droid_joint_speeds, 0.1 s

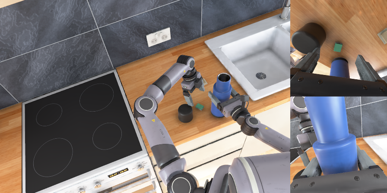R joints 66 -12 -78 69 -16 -27 -103, 530 265 146, 64 77 0, 77 -64 -1, 76. L joints 109 51 -114 68 -61 85 92, 518 367 82, -4 -24 -97, 98 -21 1, 94. Torso joints 368. Camera -154 147 1014, 49 38 -78, 43 -89 -16

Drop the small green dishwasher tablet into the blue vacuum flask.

[0.00, -0.01, 0.00, -0.03, 0.00, 0.02, 0.00, 0.30, -0.15, 0.03, 0.02, 0.06, 0.00, -0.14, -0.09, 0.38, -0.001]
